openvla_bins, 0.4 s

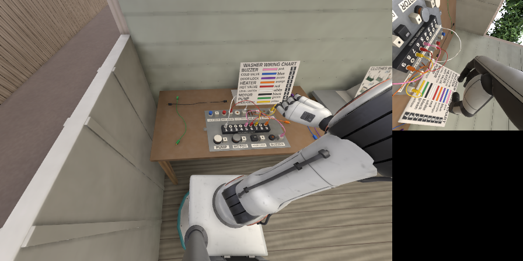R 490 -129 680, 30 -50 81, -94 -30 17, 22, tips 23 36 154, 24 97 157, 9 62 105, -14 57 94, -30 55 85. Base. Head 0 56. Camera 751, 0 -55 -83

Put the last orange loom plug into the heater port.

131 127 131 128 128 128 41 128 128 128 128 128 128 128 128 128 128 128 128 128 128 128 163 79 128 128 128
